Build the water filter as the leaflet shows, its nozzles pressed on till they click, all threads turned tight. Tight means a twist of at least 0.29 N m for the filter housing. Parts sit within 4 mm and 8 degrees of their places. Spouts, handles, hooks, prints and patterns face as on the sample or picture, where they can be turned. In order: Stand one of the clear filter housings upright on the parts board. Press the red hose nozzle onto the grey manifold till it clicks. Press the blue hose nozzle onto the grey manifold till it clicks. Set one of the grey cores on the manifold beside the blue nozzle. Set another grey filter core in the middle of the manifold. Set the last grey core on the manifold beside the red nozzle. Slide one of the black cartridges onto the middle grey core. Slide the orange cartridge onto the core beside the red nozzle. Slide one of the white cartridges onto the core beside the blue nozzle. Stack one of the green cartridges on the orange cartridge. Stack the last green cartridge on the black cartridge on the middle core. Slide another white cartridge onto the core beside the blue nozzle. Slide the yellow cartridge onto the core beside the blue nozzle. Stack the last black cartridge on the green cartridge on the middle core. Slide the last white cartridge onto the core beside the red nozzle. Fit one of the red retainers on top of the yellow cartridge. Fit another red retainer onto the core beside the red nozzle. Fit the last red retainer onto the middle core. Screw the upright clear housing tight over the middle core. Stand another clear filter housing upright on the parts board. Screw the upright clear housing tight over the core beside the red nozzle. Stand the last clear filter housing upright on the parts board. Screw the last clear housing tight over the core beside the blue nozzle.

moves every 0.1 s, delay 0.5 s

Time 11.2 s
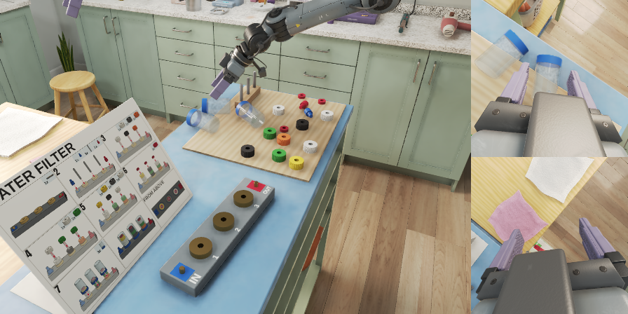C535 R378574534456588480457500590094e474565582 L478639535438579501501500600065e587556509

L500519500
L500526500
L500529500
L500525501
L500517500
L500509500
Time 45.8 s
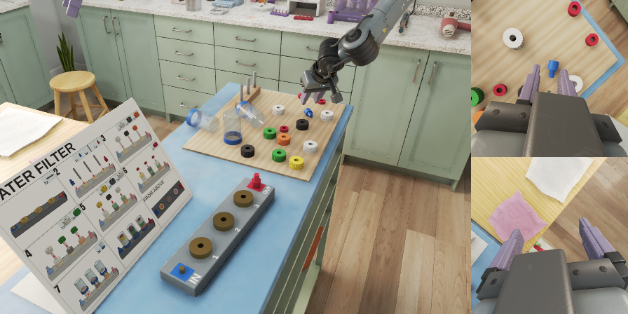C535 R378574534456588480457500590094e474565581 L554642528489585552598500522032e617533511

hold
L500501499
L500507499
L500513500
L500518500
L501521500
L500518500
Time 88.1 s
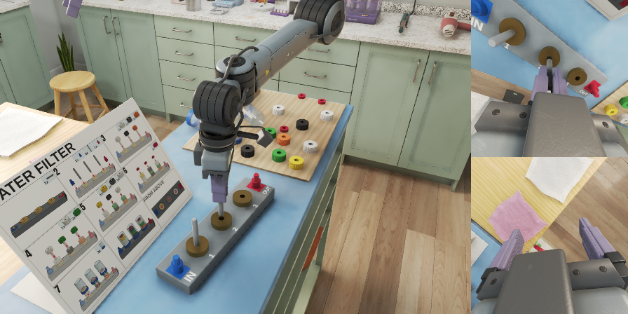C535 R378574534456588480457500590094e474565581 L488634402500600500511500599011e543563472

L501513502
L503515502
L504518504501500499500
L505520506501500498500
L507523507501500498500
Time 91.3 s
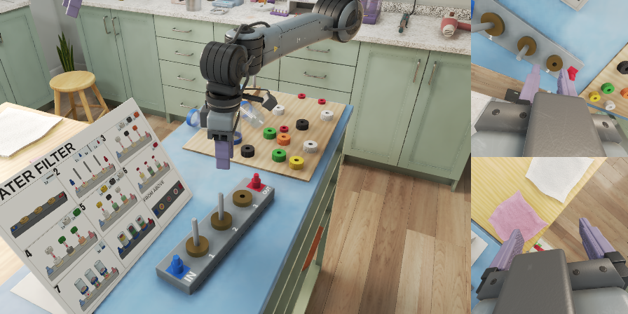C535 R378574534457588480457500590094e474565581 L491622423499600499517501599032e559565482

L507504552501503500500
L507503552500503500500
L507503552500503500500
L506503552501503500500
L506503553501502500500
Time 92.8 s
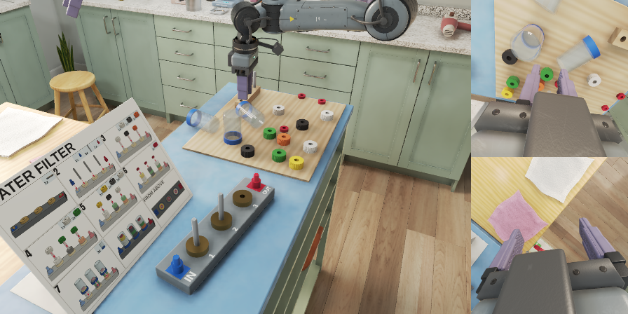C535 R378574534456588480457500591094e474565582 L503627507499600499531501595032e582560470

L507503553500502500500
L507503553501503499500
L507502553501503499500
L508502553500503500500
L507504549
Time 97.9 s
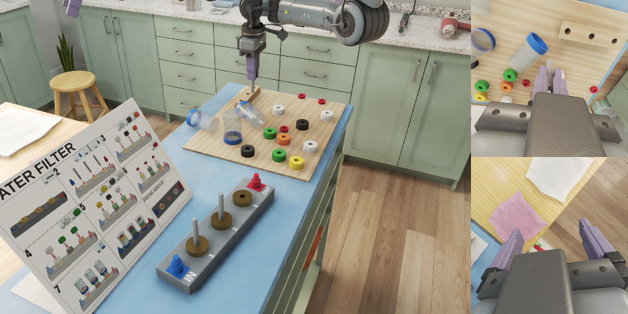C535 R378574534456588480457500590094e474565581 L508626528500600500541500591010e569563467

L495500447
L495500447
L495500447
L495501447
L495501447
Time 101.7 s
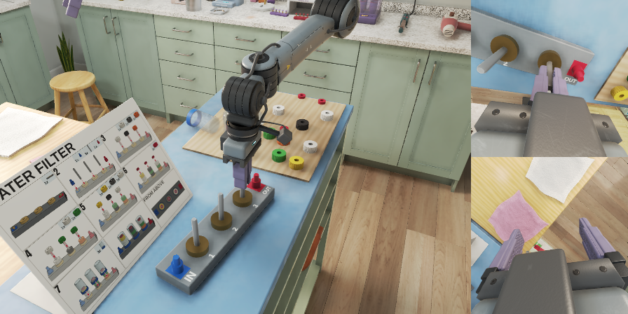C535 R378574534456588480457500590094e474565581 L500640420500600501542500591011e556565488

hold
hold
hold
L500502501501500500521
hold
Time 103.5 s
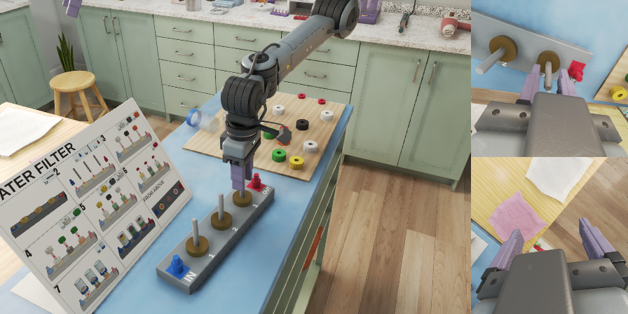C535 R378574534456588480457500590094e474565582 L500637421500600501542499591031e558565488

L503512547500500500523
L504515547
L504516547
L504516547
L504516545e516493504
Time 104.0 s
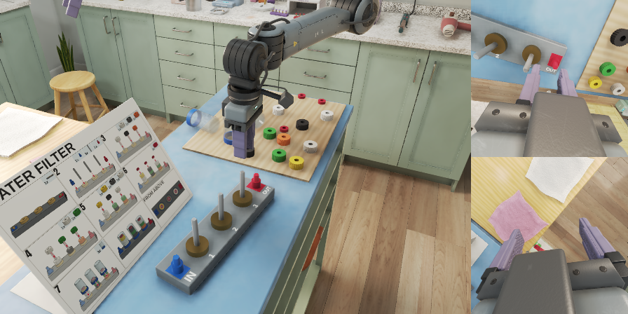C535 R378574534456588480457500590094e474565582 L501626437500600500541500591031e572563494

L503519543e510495505
L502523538e504497508
L501524524e497499511
L501522510e493499512
L500513502e494500508
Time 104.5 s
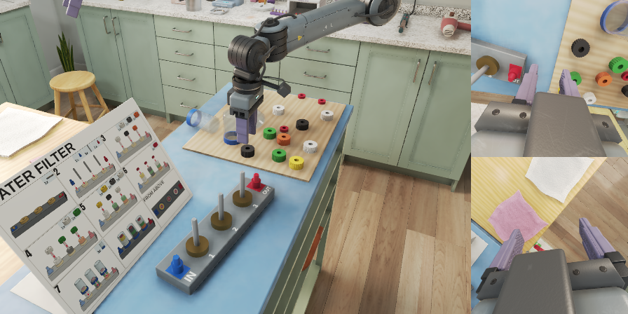C535 R378574534456588480457500590094e474565582 L503634463500600500541500591053e584559498

L500505500499500500500e497500503
Le499500500
hold
hold
L500512498
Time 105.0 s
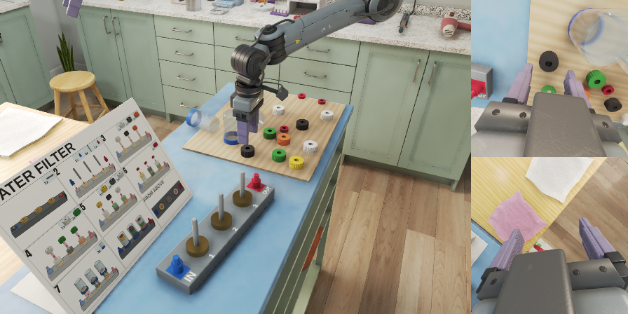C535 R378574534456588480457500590094e474565581 L504646477500600500541500591054e583559502

L500523498
L499524500501500500500
L500519499
L500511499
hold
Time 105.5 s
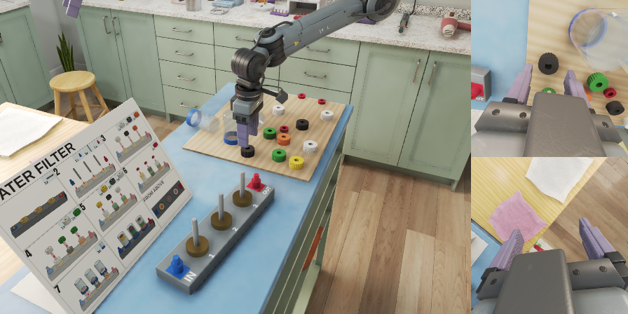C535 R378574534456588480457500590094e474565581 L504647476500600499542501591054e583559503

hold
L500500500500500500477
hold
hold
hold
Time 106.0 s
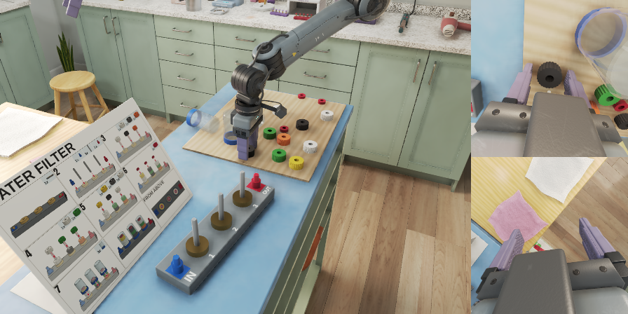C535 R378574534456588480457500590094e474565581 L504657476500600500542500591054e577559505

hold
hold
hold
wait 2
L500500500500500500490
hold
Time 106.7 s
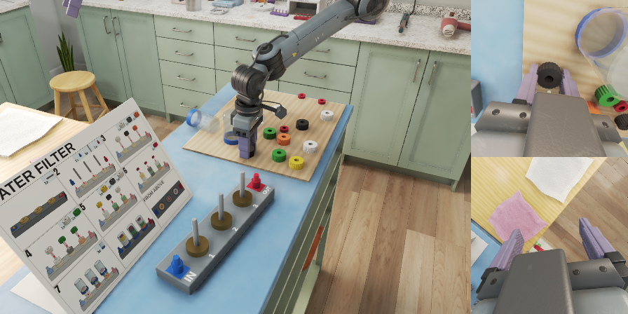C535 R378574534456588480457500590094e474565581 L504657476500600500542500591037e577559505

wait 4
L500488499
L499476496
L497468484
L494465472
L492470461
L490479455
L489483452
L489484451
L490485450
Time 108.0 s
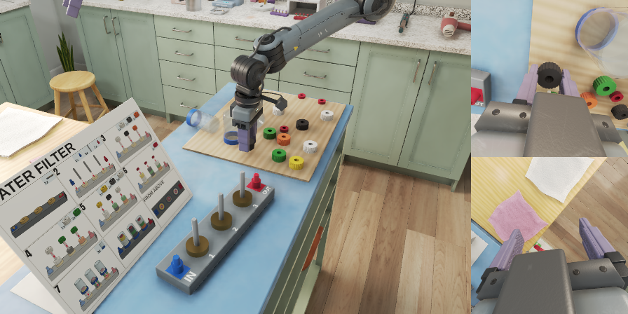C535 R378574534456588480457500590094e474565581 L503646471500600500542500591037e581559501

L489485451
L489484451
L489484450
L490484451
L490484451
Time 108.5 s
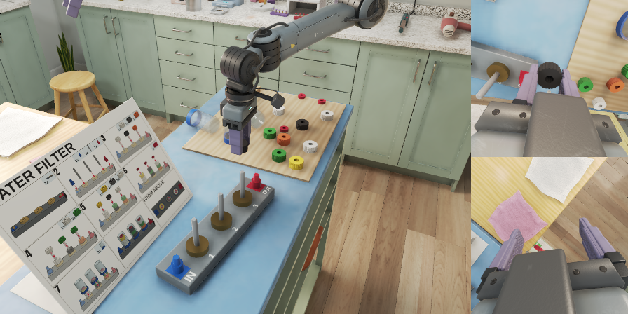C535 R378574534456588480457500590094e474565581 L498635446500600501542500591037e569563495

L490487451
L490492454
L493505469
L497517486
L500515497
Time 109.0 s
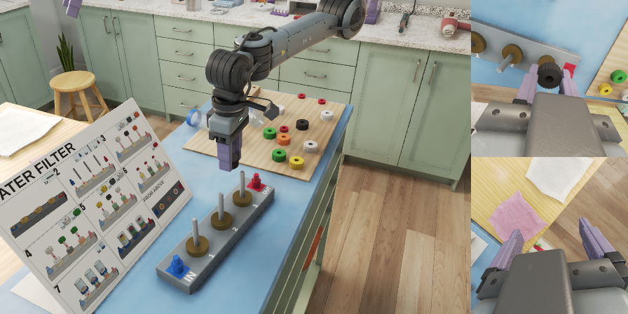C535 R378574534456588480457500590094e474565581 L492626419500600501542499591037e554565481

L500506500
hold
L500501501
hold
hold
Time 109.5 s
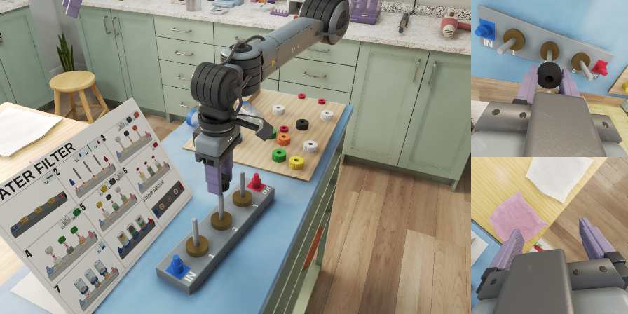C535 R378574534456588480457500590094e474565581 L488628402500600501542499591037e545563471

hold
L500501500
L500503501
L500505501
L500509500
L500518500
L500526500
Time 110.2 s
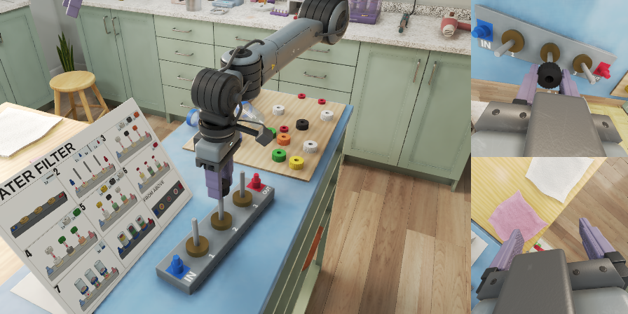C535 R378574534456588480457500590094e474565581 L488629402500600500542500591037e545563471

L500531500e491499500
L500530500
L500525500
L500517500
L500508500
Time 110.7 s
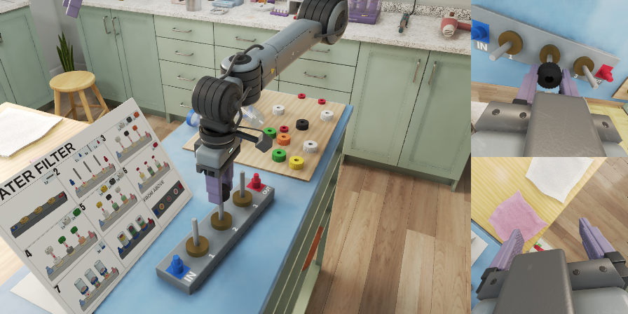C535 R378574534456588480457500590094e474565581 L488635402500600501542499591037e544563471

hold
hold
L500501500500500500517
hold
hold
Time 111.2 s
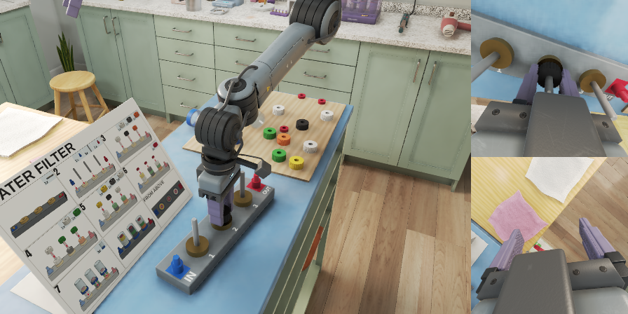C535 R378574534456588480457500590094e474565582 L488648402500600500542500591037e540562469

hold
hold
hold
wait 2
L501488501
L501474502
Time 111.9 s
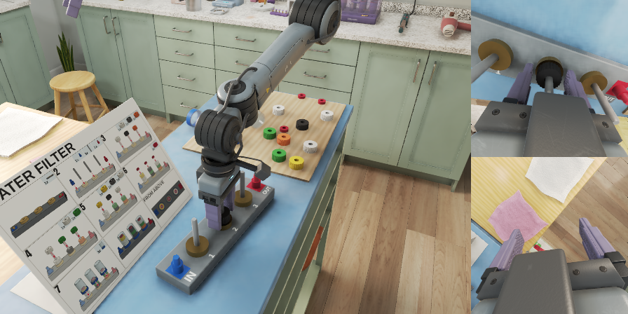C535 R378574534456588480457500590094e474565581 L488648402500600500542500591054e540562469

L503462506
L507455513
L513460525500500500500
L518471536
L522487545
L523500548
L524508549
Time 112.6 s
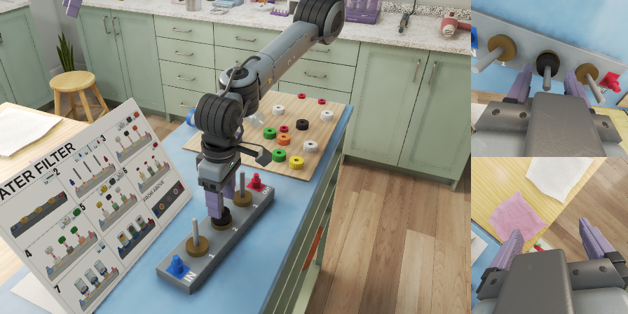C535 R378574534456588480457500590094e474565581 L489635404500600500542500591054e547564474

L523512548
L523513548
L523513548
L524513547
L523513547e532483523
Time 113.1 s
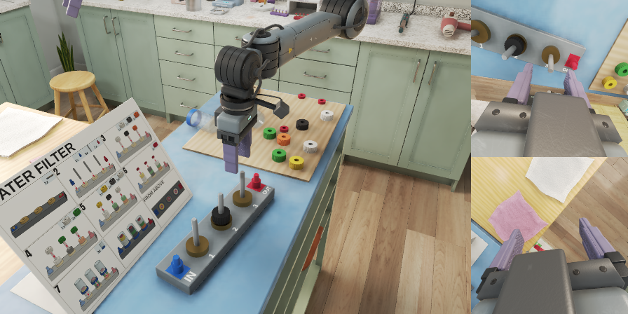C535 R378574534456588480457500590094e474565581 L500626426500600500542500591054e566564491

L523513547e530482520
L523514548e530482518
L523513548e529481515
L523513547e526481513
L523513546e523481512
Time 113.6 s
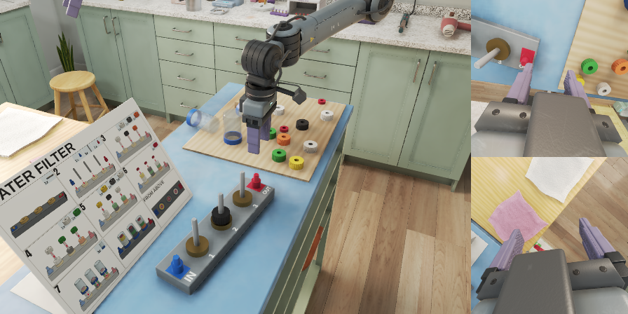C535 R378574534456588480457500590094e474565581 L513633452500600500542500591054e585557506

L522513545e518483512
L516514533e509488511
L509515519e501495508
L503511508e499499504
Le499500502
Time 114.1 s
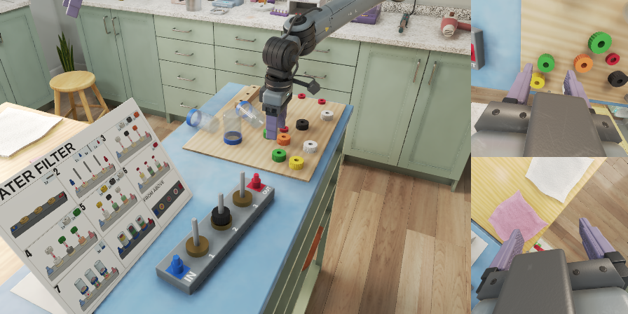C535 R378574534456588480457500590094e474565581 L525640478500600500542500591054e600547514

L500501500
hold
hold
hold
L499511500
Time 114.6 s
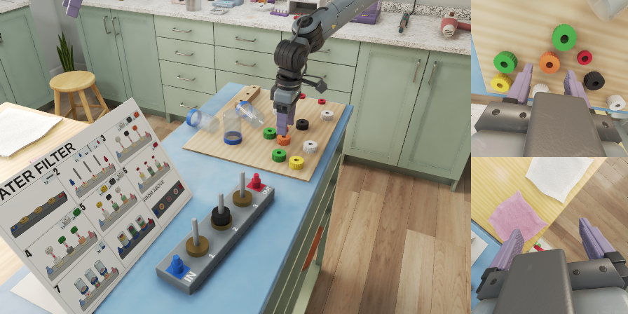C535 R378574534456588480457500590094e474565581 L532647491500600500542500591054e602544517

L498522499499500500500
L498523499
L499519499
L500511500
hold
hold
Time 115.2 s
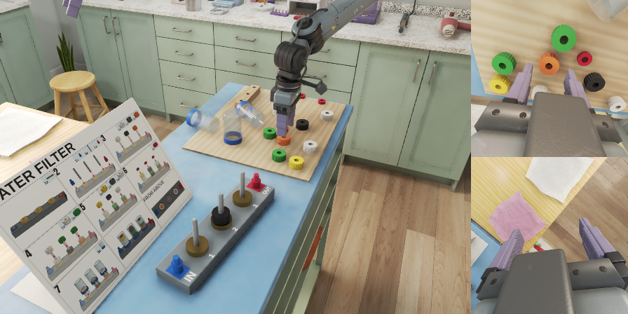C535 R378574534456588480457500590094e474565581 L532649491500600500542500591054e601544518

L500500500500500500477
L500500500
hold
hold
hold
hold
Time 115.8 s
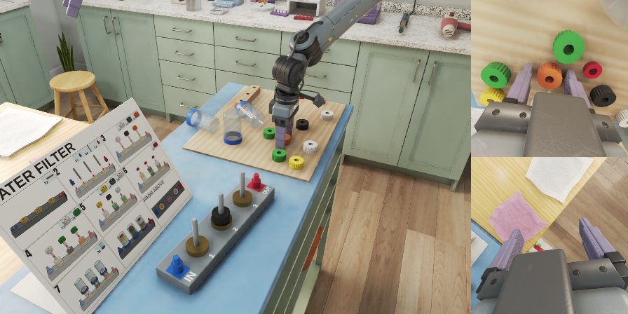C535 R378574534456588480457500590094e474565581 L531657491500600499542501591054e597547517

hold
hold
hold
L500500500500500500490
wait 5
L499490498500498500500
L497480493500496500500
L491477480500493500500e497500502
L485478466500491500500e488507500
L481480459500490500500
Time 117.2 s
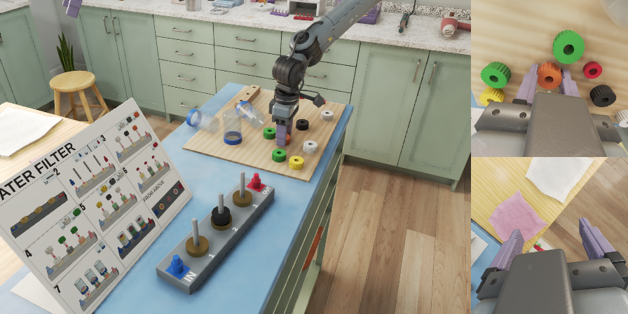C535 R378574534456588480457500590094e474565581 L531657491500600499542501591038e597547517

L481483457500489500500
L480484456500489500500
L480484456500490500500
L481484456500490500500
L481484457500489500500
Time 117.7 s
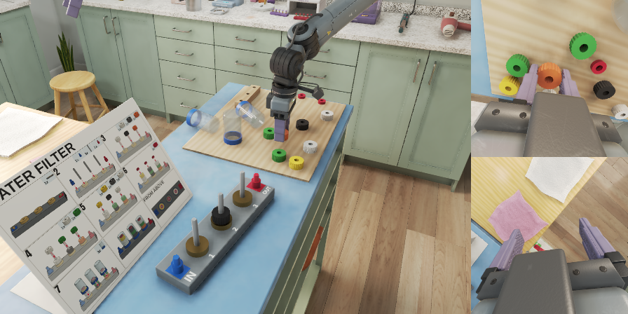C535 R378574534456588480457500590094e474565581 L526647480500600499531501595038e594549517

L481484457500489500500
L481484456500490500500
L481483456500490500500
L480483457499490499500
L481484457499490500500
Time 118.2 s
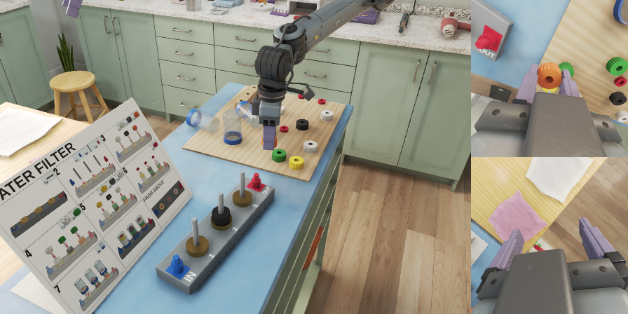C535 R378574534456588480457500590094e474565581 L516638456500600500511500599038e581557509

L482486459500490500500
L486495471500492500500
L492503482500495500500
L498506493500498500500
L499503498
